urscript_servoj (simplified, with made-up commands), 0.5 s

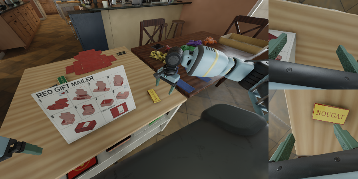R joints 104 66 -79 110 85 -91 -65, 466 -355 139, -2 0 -100, 95 31 -2, 86. L joints 115 73 -85 134 91 -92 -118, 369 309 180, 0 -1 -100, -4 100 -1, 110. Torso joints 389. Base. Head -24 48. Camera 193 -32 550, 61 -27 -74, -41 -91 0
right: servoj([1.8237, 1.1520, -1.3757, 1.9177, 1.4830, -1.5949, -1.1282])
right: rq_move(56)
left: servoj([2.0072, 1.2825, -1.4758, 2.3342, 1.5909, -1.6043, -2.0514])
left: rq_move(0)
set_torso([0.389])
set_base([0.000, 0.000, 0.0000])
set_head([-0.4202, 0.8376])

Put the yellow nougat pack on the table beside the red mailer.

right: servoj([1.8253, 1.1029, -1.3920, 1.8183, 1.4689, -1.5741, -1.5531])
left: servoj([2.0089, 1.2828, -1.4744, 2.3348, 1.5926, -1.6056, -2.0509])
set_head([-0.4177, 0.8373])
